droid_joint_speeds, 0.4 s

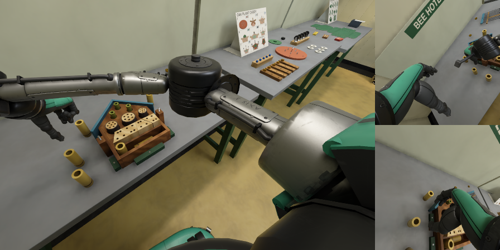R joints 89 -4 -86 74 46 -93 90, 529 135 159, 0 1 -100, 97 -24 0, 52, tips 15 14 124, 24 80 125, 7 81 125, -10 40 66, -21 39 59. L joints 107 85 -61 117 94 -91 24, 409 332 396, 0 0 -100, -99 16 0, 96, tips 15 12 123, 21 -106 124, 4 -106 125, -13 -107 122, -28 -104 102. Torso joints 272. Base. Head -28 43. Camera 113 -37 504, 58 -34 -74, -46 -88 5

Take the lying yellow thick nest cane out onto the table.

[0.00, 0.01, 0.00, 0.02, 0.00, -0.01, 0.01, 0.46, 0.000, 0.000, 0.000, 0.000, 0.000, 0.000, 0.000, 0.000, 0.000, 0.000, 0.000, 0.000, 0.000, 0.000, 0.000, 0.00, 0.01, 0.00, 0.01, 0.00, 0.00, 0.01, 0.00, 0.000, 0.000, 0.000, 0.000, 0.000, 0.000, 0.000, 0.000, 0.000, 0.000, 0.000, 0.000, 0.000, 0.000, 0.000, 0.000, 0.010, 0.158, -0.336, 0.00, 0.00]
